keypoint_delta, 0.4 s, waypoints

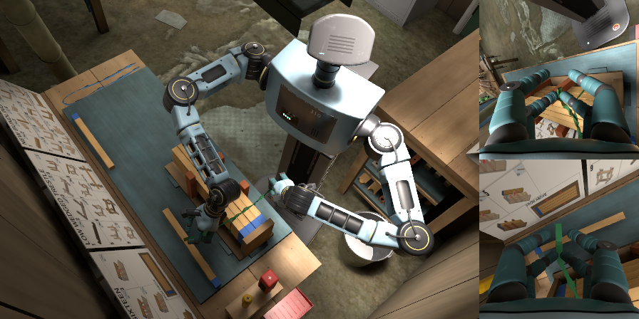R -78 1190 405, -40 88 -26, -24 17 95, 23, tips 18 -20 131, 19 20 131, -19 9 128, -19 -9 128. L 182 1177 564, -16 82 55, 28 57 -77, 26, tips 19 21 131, 19 -21 131, -19 -8 128, -19 9 128. Base. Camera 1414, 4 87 50, 100 -5 0

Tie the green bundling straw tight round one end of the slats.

R501487531492507530511504524t500501500i500499500m500487493r500513493 L487484478535510477559524480t500500500i500500500m500513493r500487493 B500501500
